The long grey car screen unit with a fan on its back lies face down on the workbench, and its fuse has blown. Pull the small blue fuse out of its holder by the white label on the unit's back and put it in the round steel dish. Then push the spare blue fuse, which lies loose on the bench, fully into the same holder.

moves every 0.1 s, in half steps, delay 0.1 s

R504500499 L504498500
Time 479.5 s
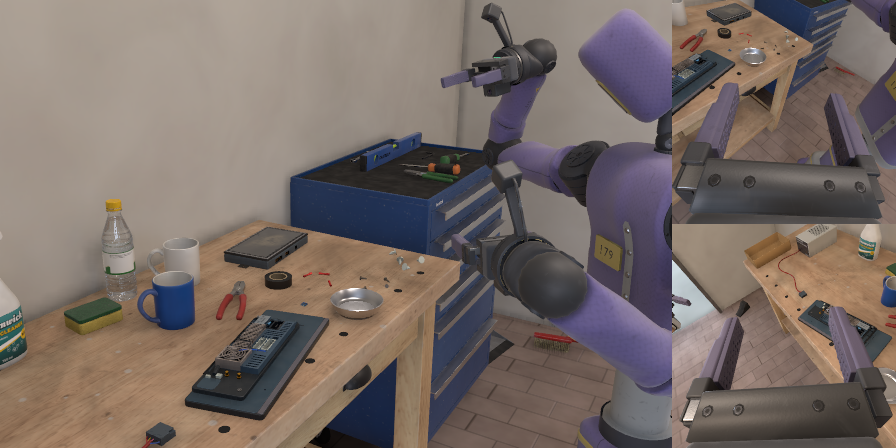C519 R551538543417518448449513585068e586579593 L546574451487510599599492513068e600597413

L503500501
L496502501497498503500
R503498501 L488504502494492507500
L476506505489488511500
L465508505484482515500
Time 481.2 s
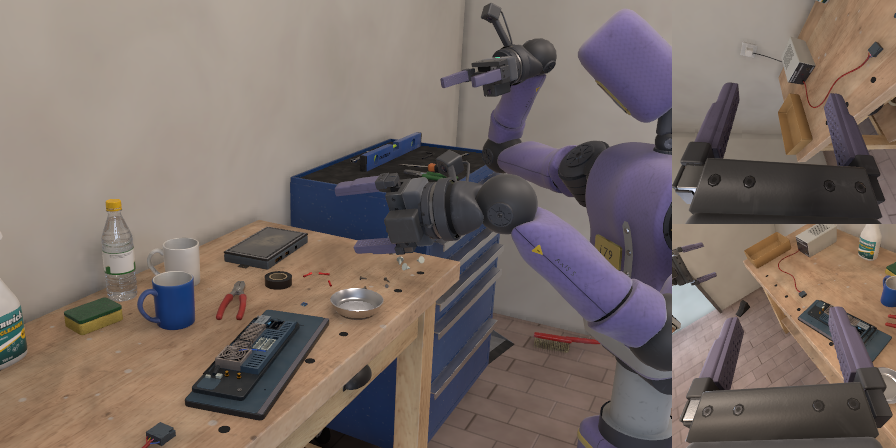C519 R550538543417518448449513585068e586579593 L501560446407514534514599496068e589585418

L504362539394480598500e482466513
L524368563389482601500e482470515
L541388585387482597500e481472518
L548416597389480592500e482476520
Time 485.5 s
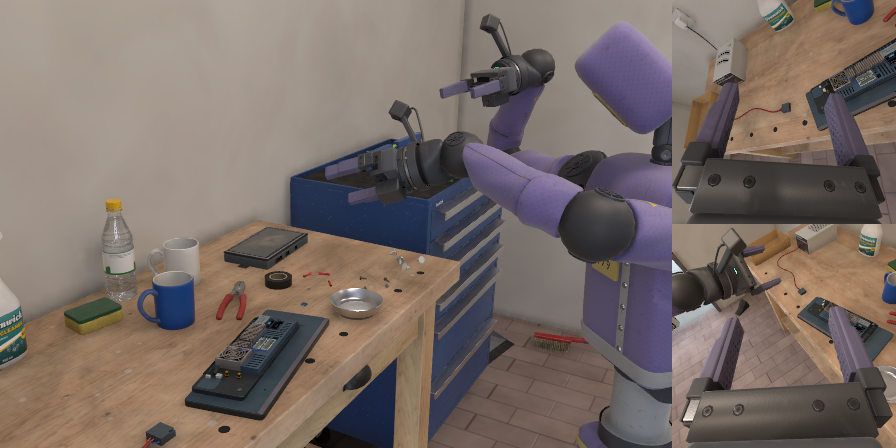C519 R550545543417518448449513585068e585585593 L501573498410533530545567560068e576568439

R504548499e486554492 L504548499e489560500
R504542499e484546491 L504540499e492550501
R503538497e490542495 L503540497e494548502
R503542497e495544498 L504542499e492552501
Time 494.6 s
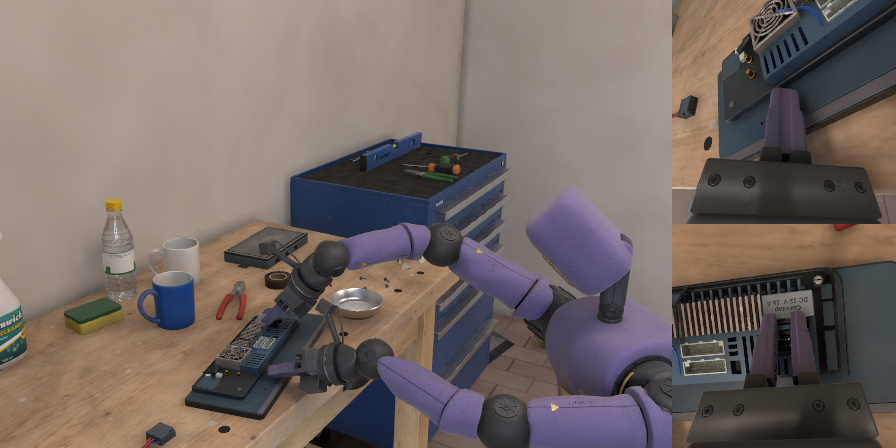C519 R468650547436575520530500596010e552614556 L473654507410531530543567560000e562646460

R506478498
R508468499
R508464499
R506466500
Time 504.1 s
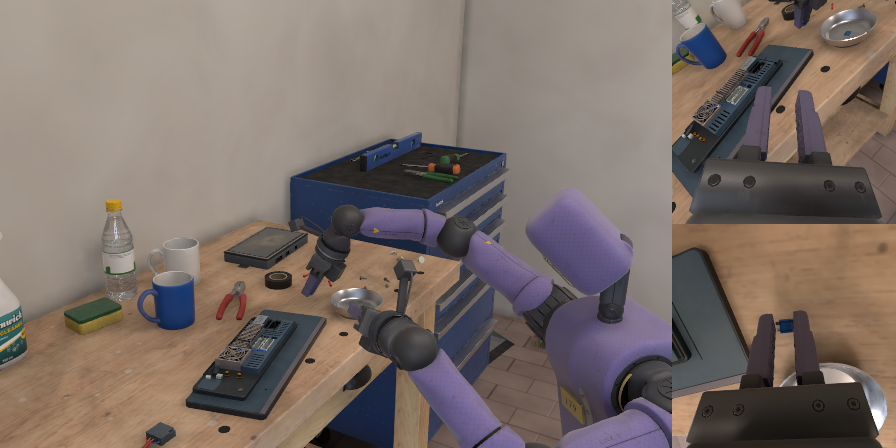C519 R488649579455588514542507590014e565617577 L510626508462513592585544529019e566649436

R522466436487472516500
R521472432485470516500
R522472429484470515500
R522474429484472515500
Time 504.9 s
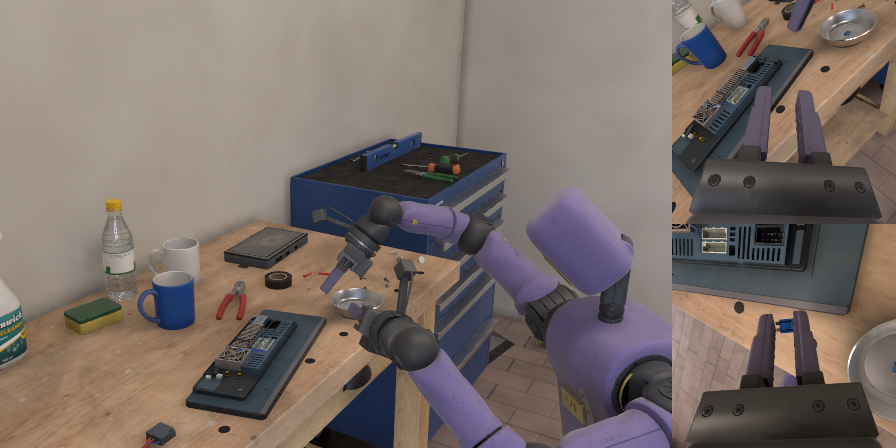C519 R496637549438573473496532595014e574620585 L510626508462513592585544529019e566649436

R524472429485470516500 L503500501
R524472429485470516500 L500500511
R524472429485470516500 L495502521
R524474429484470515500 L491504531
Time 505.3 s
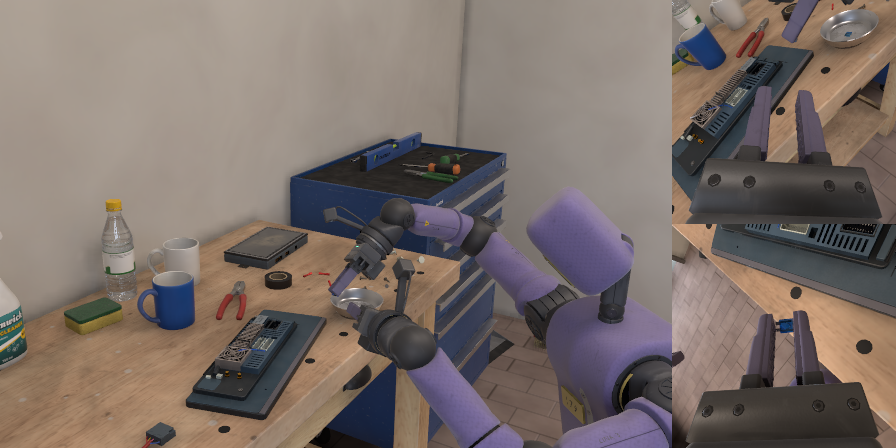C519 R500631534438562452471539587014e575621586 L509627511462513592585544528019e566649438

R523474431486470514500e487504494 L488504537
R520478445490476512500 L491502531
R515484462491484510500 L495502521
R509492479 L501500508
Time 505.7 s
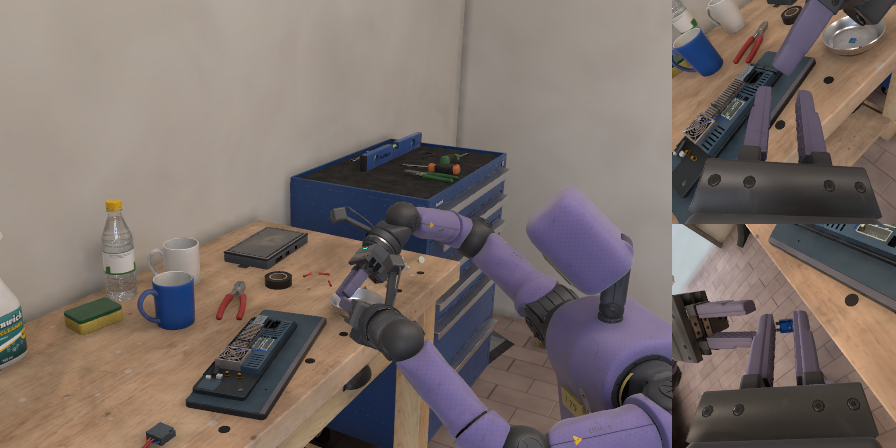C519 R504626523442552437453543577014e573622585 L506628518462514592585544528019e564647444

hold
R503498497
hold
R504498499
hold
R502498499
hold
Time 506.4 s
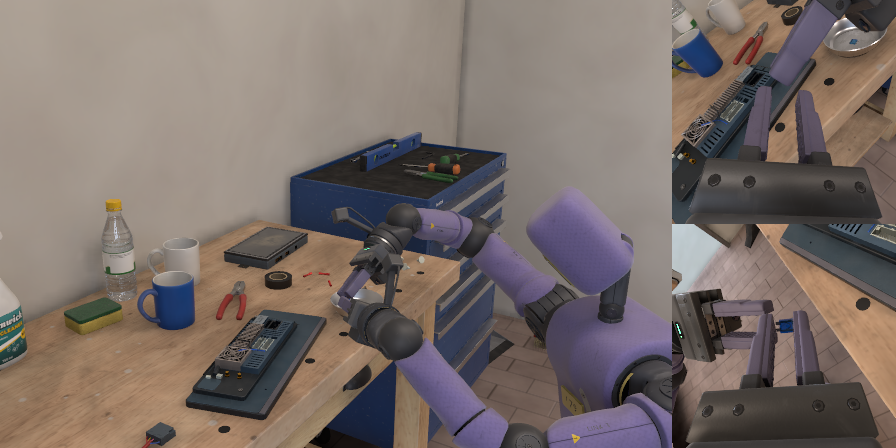C519 R504626522443551436452543577014e573622585 L506628518462513592585544529019e564647444

hold
hold
L499500509500502500500
L496502517
L496500517
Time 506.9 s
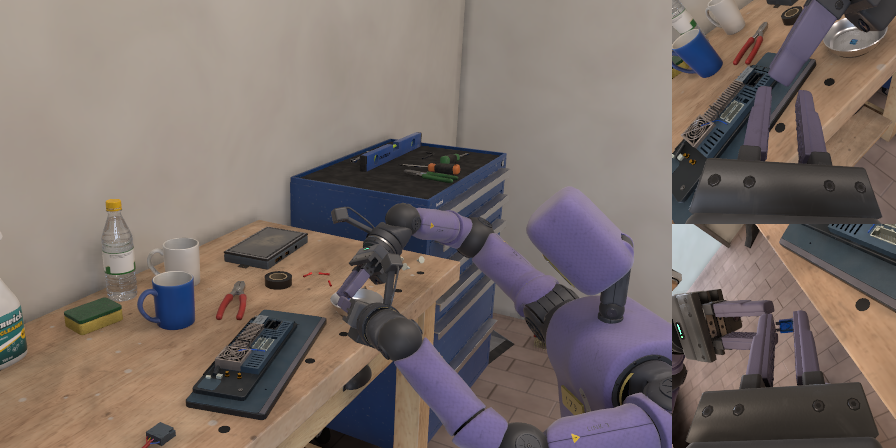C519 R504626522443551436452543577014e573621585 L505628520463514592585544528019e563647447

L498500511
R504498499 L502500506499500503500
hold
L504498499500500500500
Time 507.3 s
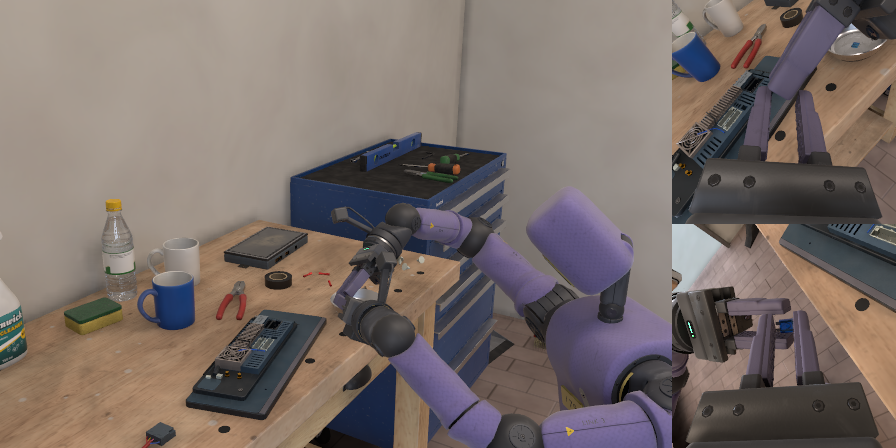C519 R504626522443551436452543577014e573621585 L504629522463514592585545527019e563647449

L504498499500500500481
hold
hold
hold
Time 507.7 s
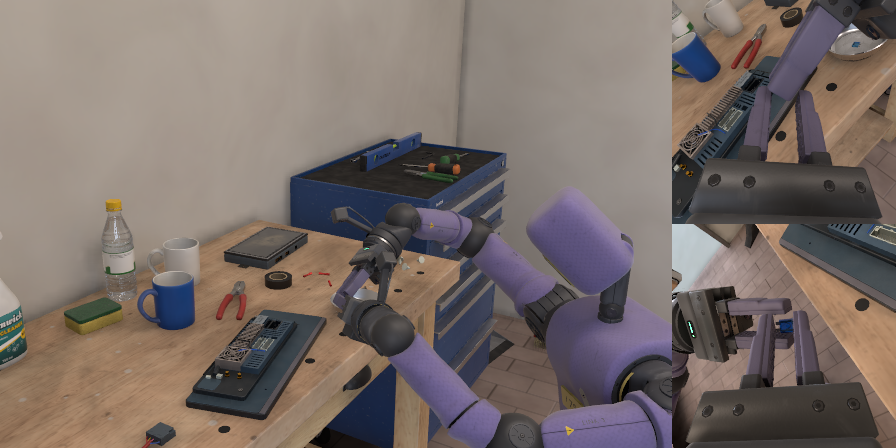C519 R504626522443551436452543577014e573622585 L504629522463514592585545527011e563646449

hold
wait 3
R504498499500500500510
hold
hold
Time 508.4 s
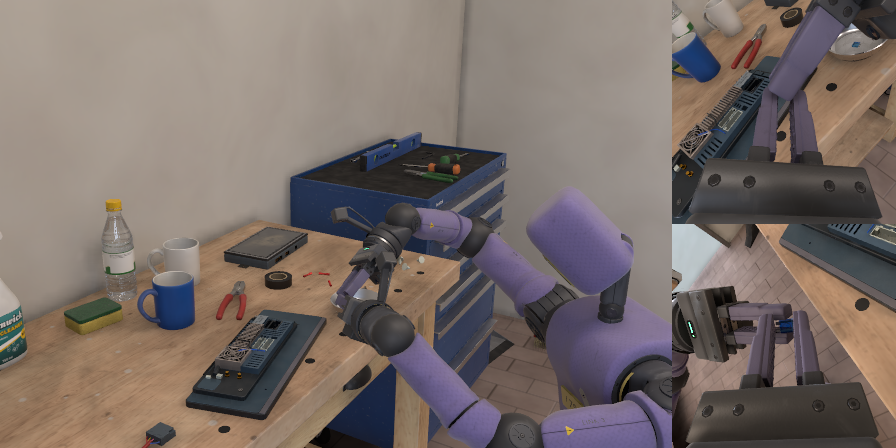C519 R504626522443551436452543577021e573621585 L504629522463514592585545527010e563646449

hold
R507496502500500504500 L506496498501500504500
R514488509501500513500 L506494498501500513500
R521484516496502512500 L507492497499502520500
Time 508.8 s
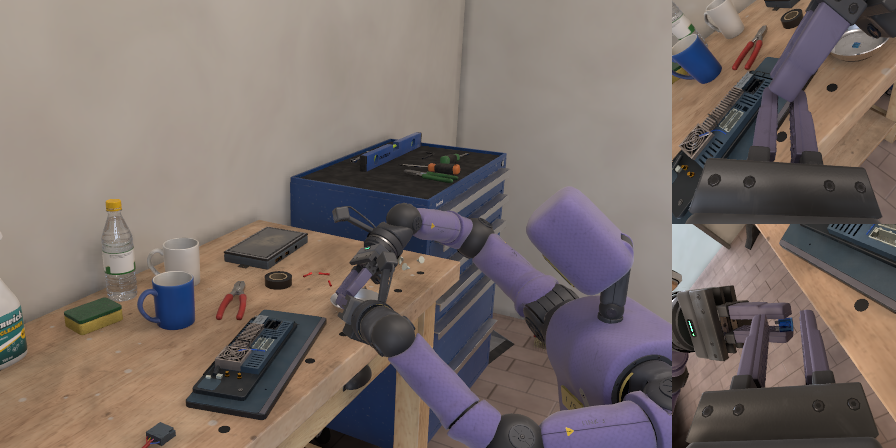C519 R505625523441548436451541577024e574623586 L504628522463512592583549527010e563647448

R524484517490504502500 L510492498499502524500
R519486516486502491500 L508492499499502526500
R516490513483502479500 L507490497500502523500
R511494511481502473500 L508492499500502523500
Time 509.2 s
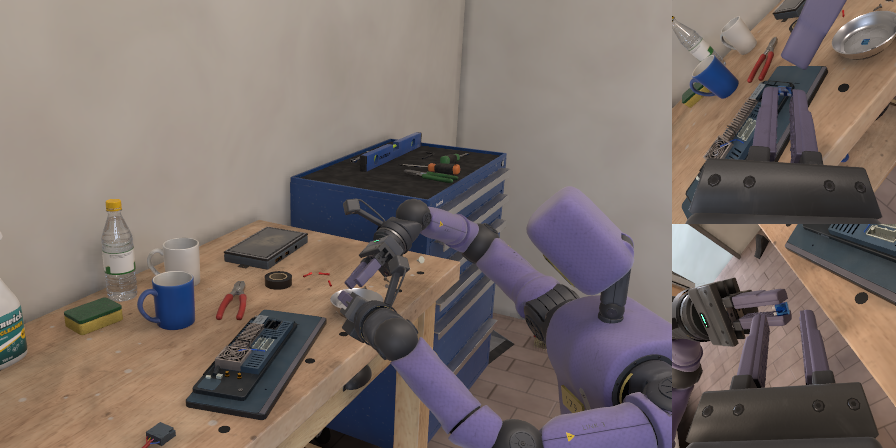C519 R508622527442545432455552573024e577626589 L505627522463506593573563526010e563649448

R508496510478500472500 L508492499500502523500
R505498509478500472500 L508490499500502522500
R505498507478500472500 L507492497500502522500
R501498504478498472497 L507492497500502523500
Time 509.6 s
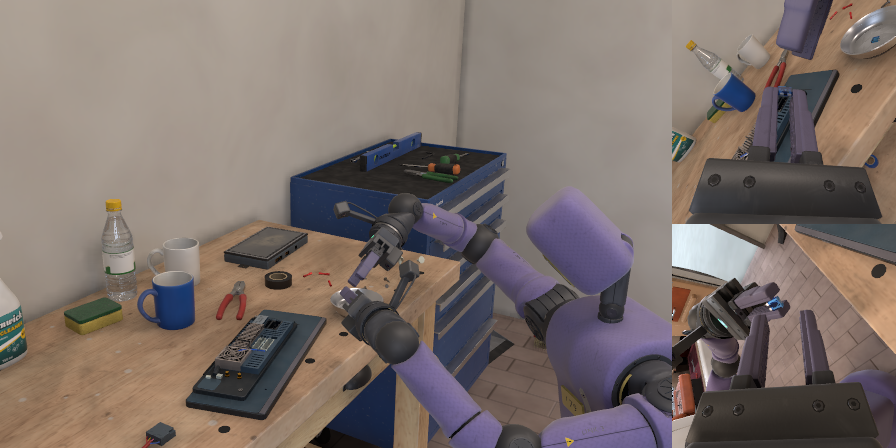C519 R509622530452545425469571563024e577626589 L506625522463500593562575524010e563652449

R499498503478496472500 L507490497500502523500
R498498501481496473500 L508492499500502522500
R498496501479496474500 L508492499500502522500
R497496499479494474500 L507490497500502522500
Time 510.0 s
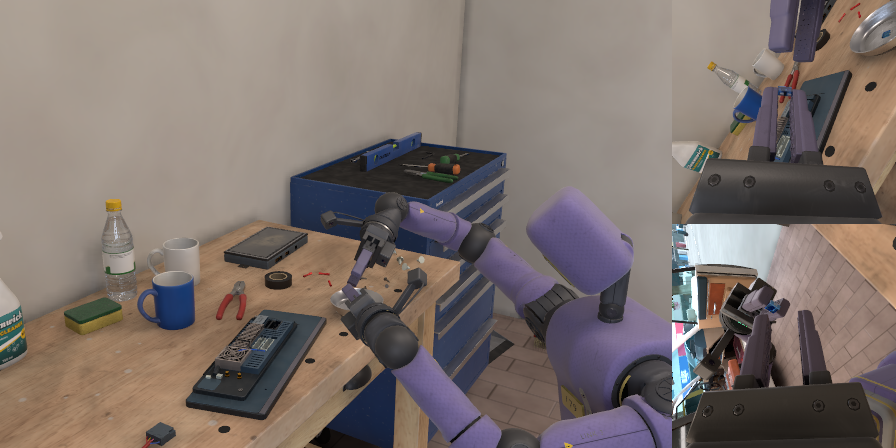C519 R508622530463541417484586549021e574625587 L506624522465494594548584523010e564654450

R496496495479494474500 L508492499500502522500
R495496491479494474500 L508492499500502523500
R495496491481492473497 L509492496500502523500
R496494489481490473500 L509492496498502522500
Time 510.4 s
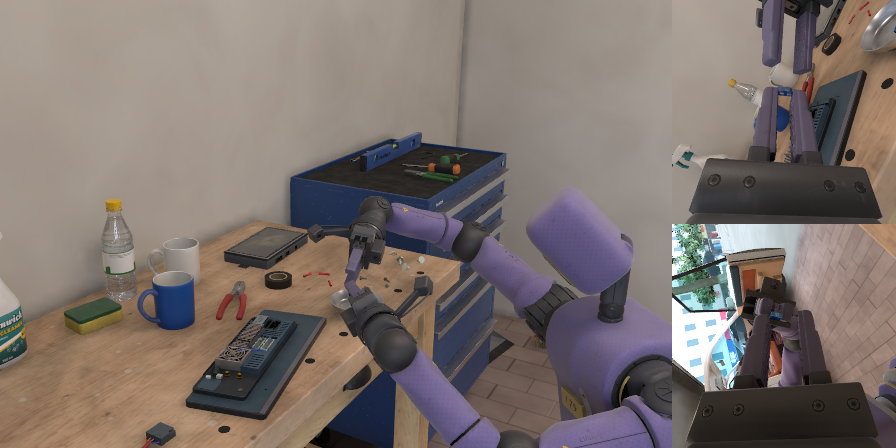C519 R506621529476534409501594535021e570623584 L507622522468488594533592522010e564656451

R499494485479490474500 L508490499498502522500
R501496487482490475500 L508492499499502520500
R502496489487492482500 L508492499502502516500
R503496490491494488500 L506494498502502510500
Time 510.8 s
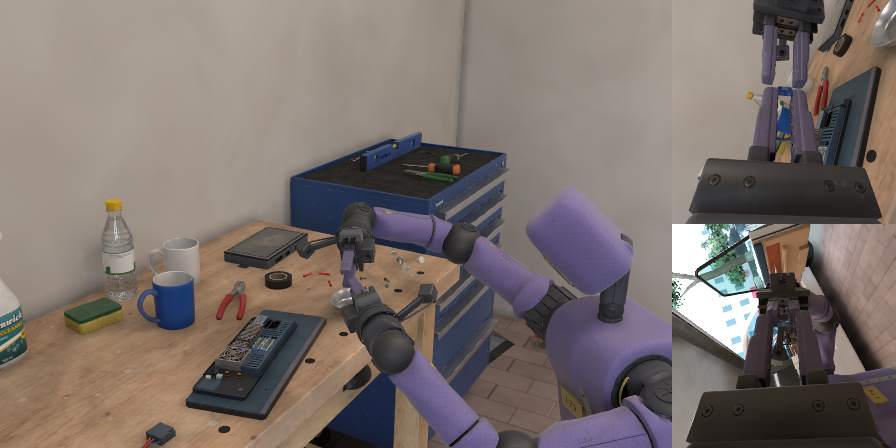C519 R505620527488525404516596523018e565623580 L508621522472485595520596521010e564656453

hold
L506498498
hold
hold
R510498488
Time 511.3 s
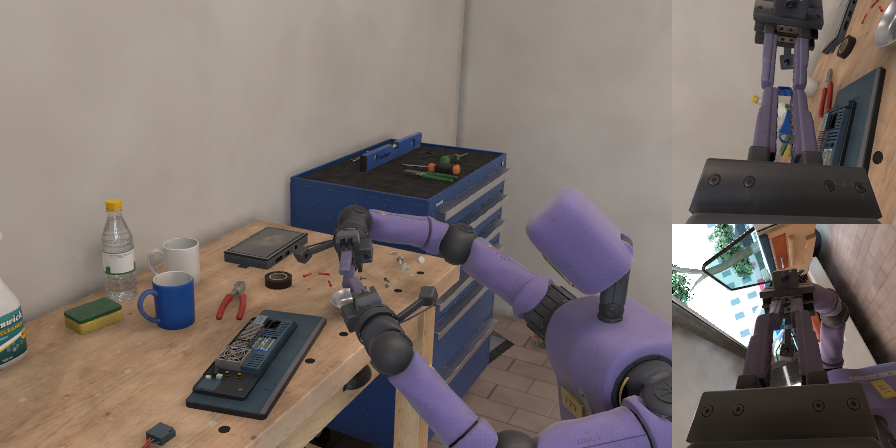C519 R505620526490523403518596521018e564623579 L508621522472484595518596522010e564656453

R516498481502502499500
R516500481
R512500487
R508500493
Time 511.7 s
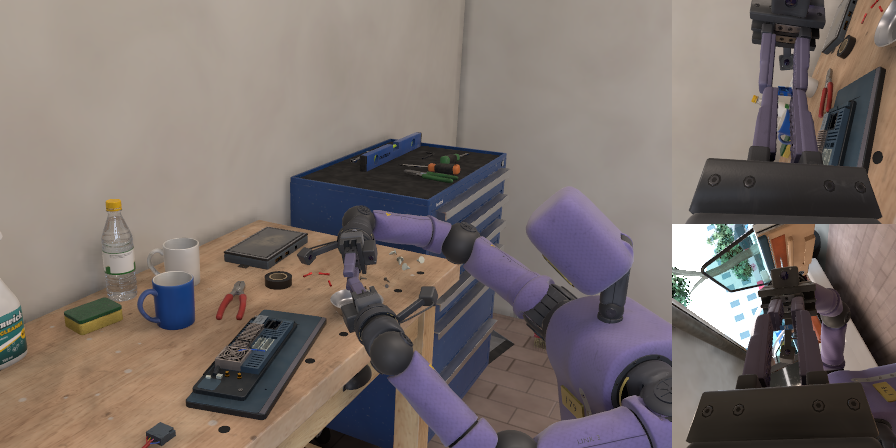C519 R507620523490524403519596522018e566623581 L508621522472484595519596522010e564656453

R507498495
hold
hold
R504500499500500500482
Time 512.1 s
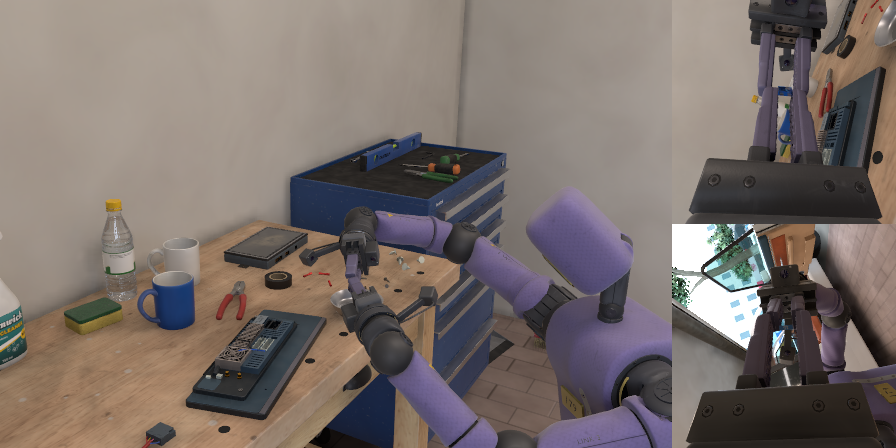C519 R507620523490524403519596522018e566623581 L508621522472484595519596522010e564656453

hold
hold
hold
hold
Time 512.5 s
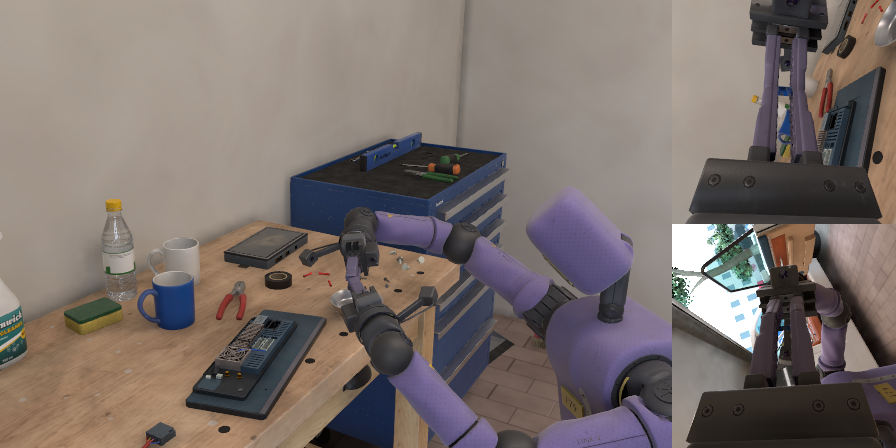C519 R507621523490524403519596522010e566623581 L508621522472484595519596522010e564656453

hold
L506498498499500503520
hold
L504498499500500500500
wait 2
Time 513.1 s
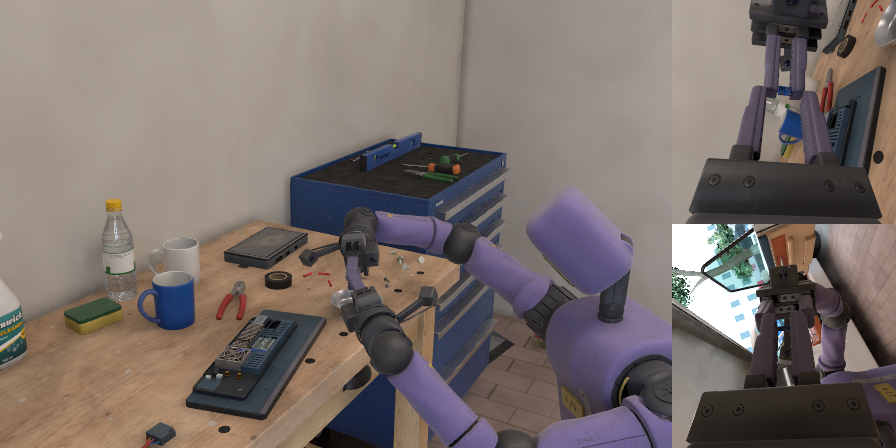C519 R507621523490524403519596522010e566623581 L508621522473484595518596521030e564656453

L506498498
R497498508 L509500484500500500538
R480500525503500501500 L515502460
R474502527510502505500 L528496438
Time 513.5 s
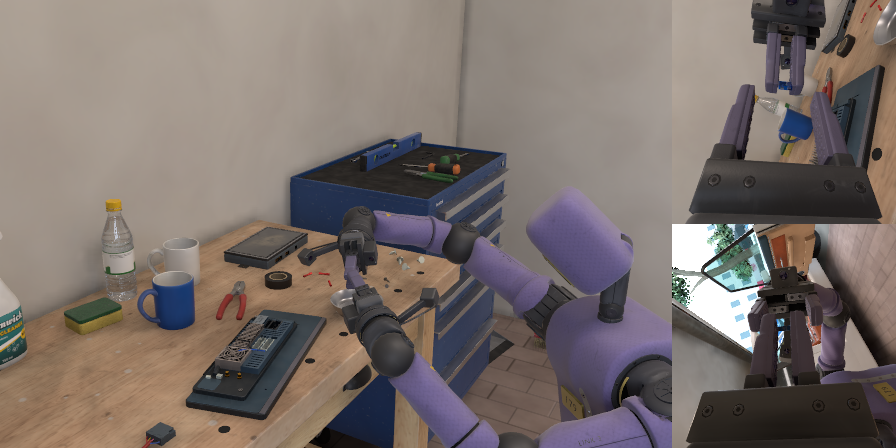C519 R505621526490524404518596522010e564623579 L509621518472484595518596521058e565658450

R479506519522508507500 L549482428
R487508511530512510500 L558476435
R489510511532512511500e492486486 L550478453
R485512510534512511500e491486482 L532484473
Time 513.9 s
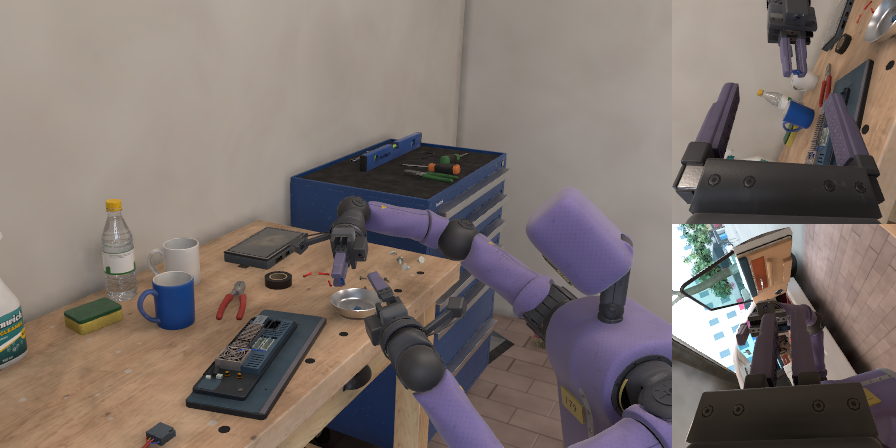C519 R500622529481542411514591540010e563619577 L519617505472484595518596521068e569660437

R483514511533512509500 L515494488
R484512508534512511500
R484512508532512511500 L504498499
R485510510532512511500
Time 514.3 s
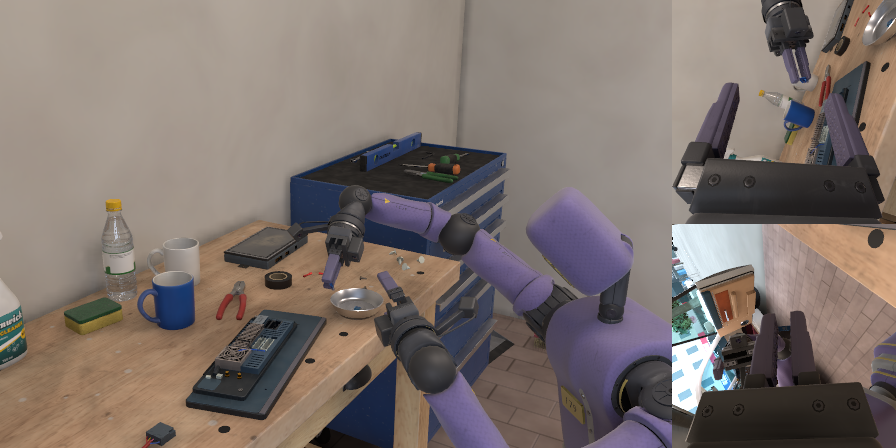C519 R495626532470560426512579560010e563615574 L520617503473484595518596521068e569660435

R483510511534512511500
R481510512534512511500
R481510512532512511500
R483508511531512509500
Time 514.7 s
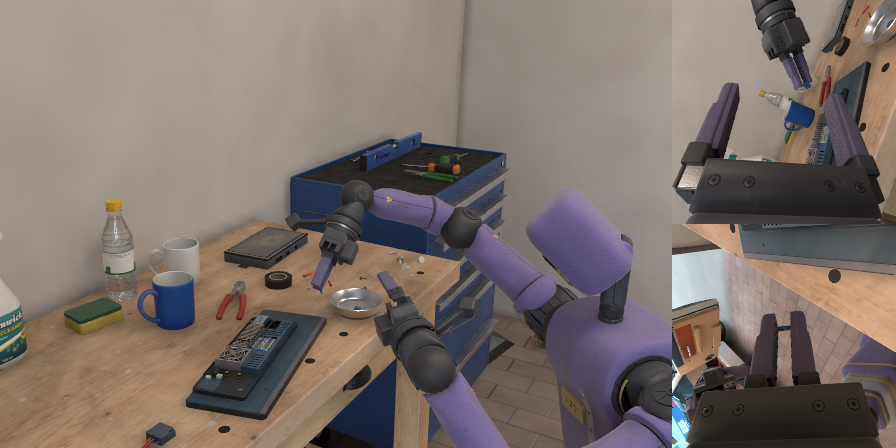C519 R490628535459574447513563577010e563610571 L520617503473484595518596521068e569660435

R483508513531512509500
R483508513532512511500
R483508513532512511500
R483508511534512511500
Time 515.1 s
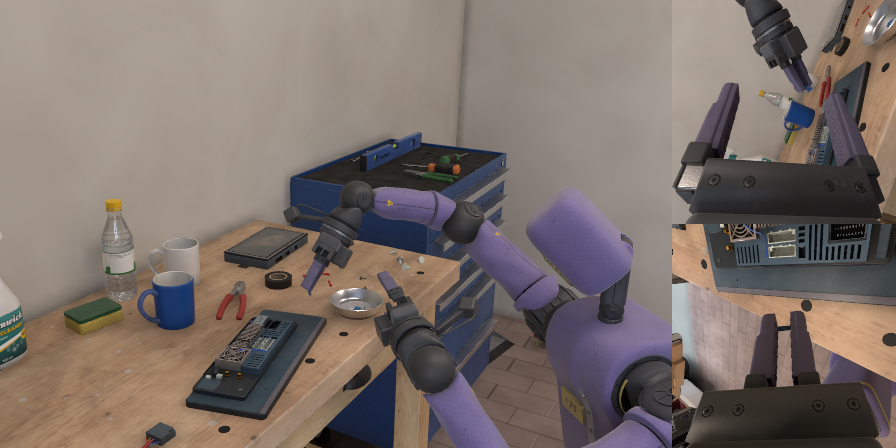C519 R486630538449581470516544588010e563606566 L520617503473484595518596521068e569660435

R485508510534512511500
R487508511532510511500e488496479
R487510511532510511500e487502482
R490510512531512509500e485502478
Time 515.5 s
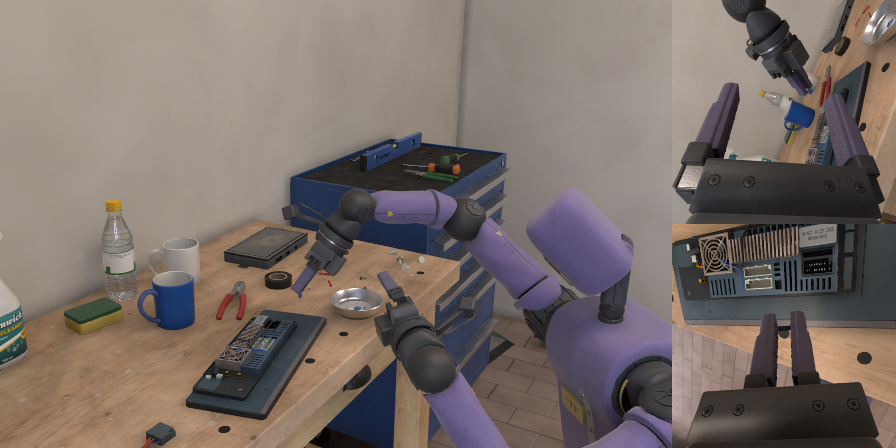C519 R482633541441581495521522595010e563604562 L520617503473484595518596521068e569660435

R491510510531512509500e484502476
R490518508530510510500e481506479
R486534509524508508500e477516485
R488544509517506504500e476524492
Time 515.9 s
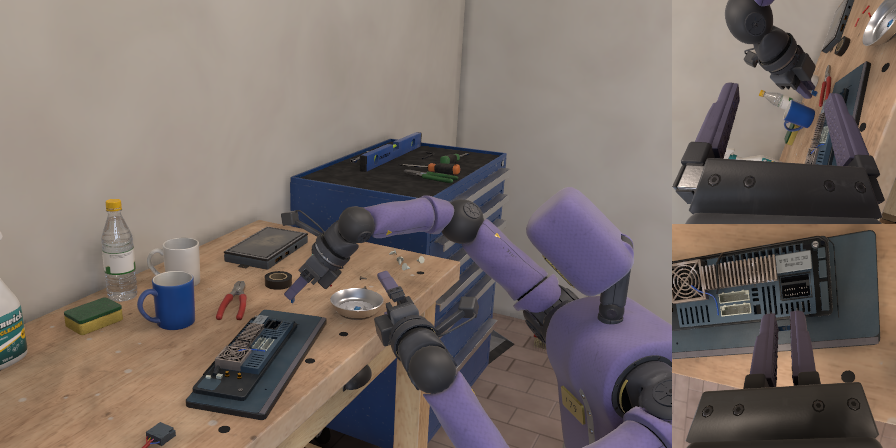C519 R478637543436575517528502596010e560605559 L520617503473484595518596521068e569660435

R495546504e477528502
R503532501e485524506
R504514500
hold
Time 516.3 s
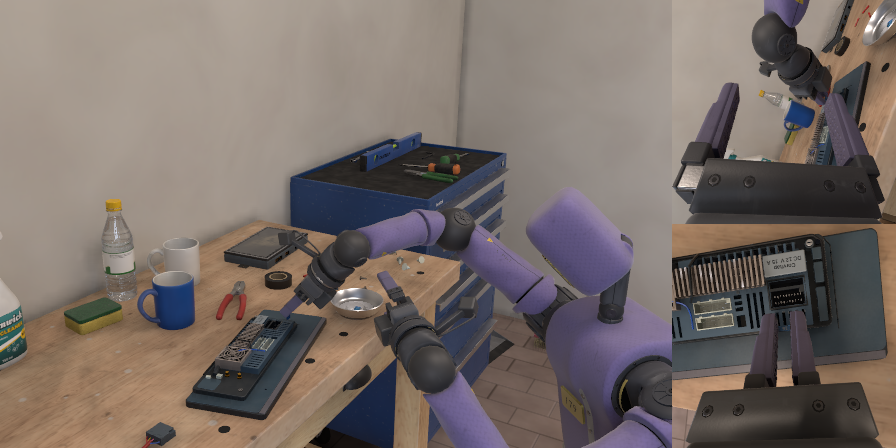C519 R477645544436574520529500596010e558609561 L520617503473484595518596521068e569660435

hold
hold
R484502504
R466506511501498502500e467532481
R458508514501496502500
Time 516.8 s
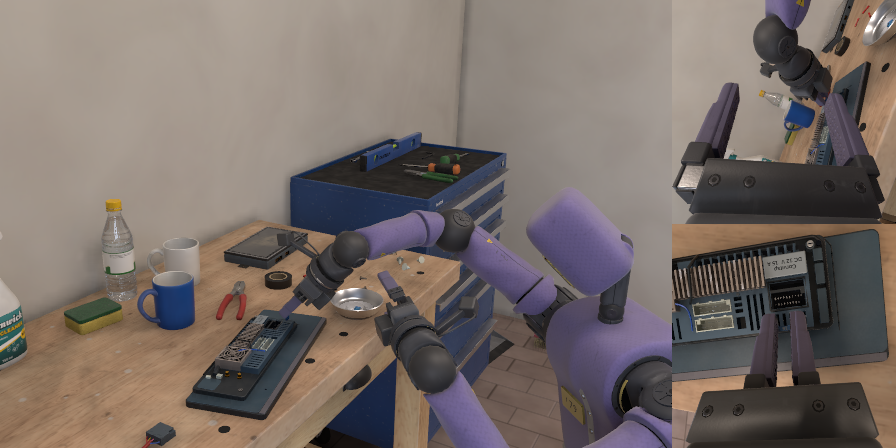C519 R474645545436574519529500596010e555612559 L520617503473484595518596521068e569660435

R461506515
R479506506501498502500
R497506499
R506504498
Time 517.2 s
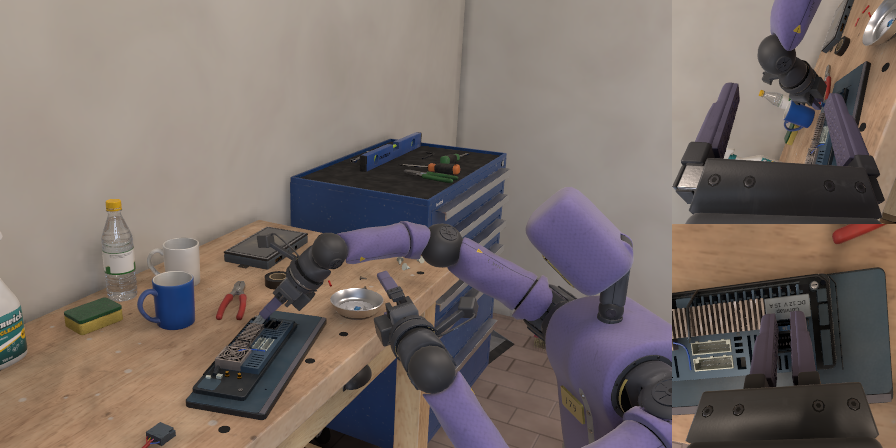C519 R467648547435574518527500596010e552615556 L520617503473484595518596521068e569660435

R506500500
hold
hold
R506500498
R506502498
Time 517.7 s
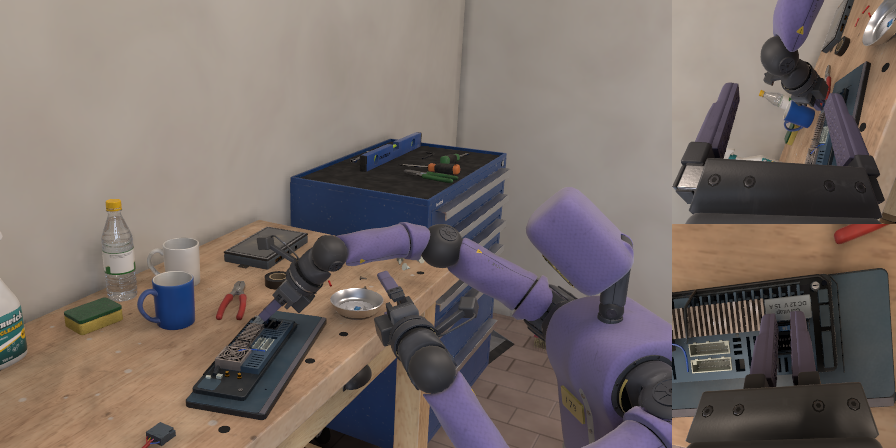C519 R467648547435574518527500596010e552615557 L520617503473484595518596521068e569660435

R506504498
R504506499
R504508500
R506508500
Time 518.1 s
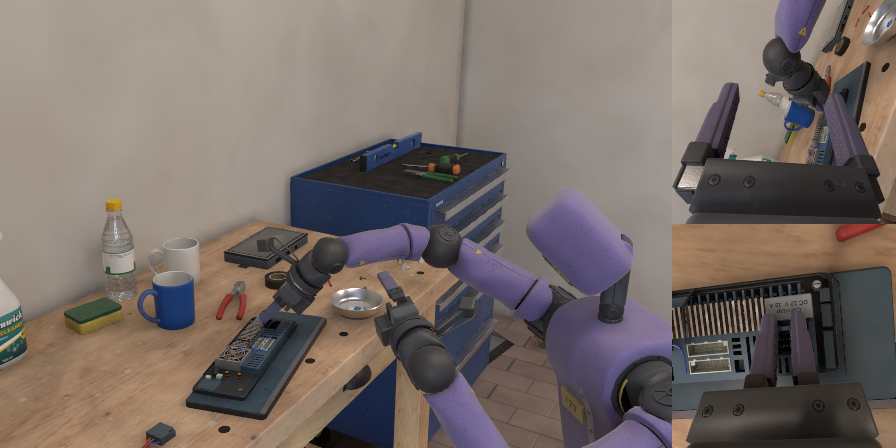C519 R467649547435574518527500596010e552616557 L520617503473484595518596521068e569660435

hold
R506500498
hold
hold
R506504498
